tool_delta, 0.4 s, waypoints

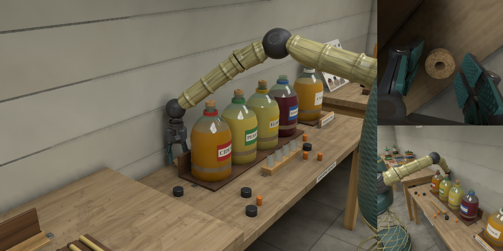R -72 734 1492, 0 100 -1, -98 0 21, 54. Base. Camera 770, -1 36 93, 100 3 0

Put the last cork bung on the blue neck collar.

R500499501500500500471 B500500500
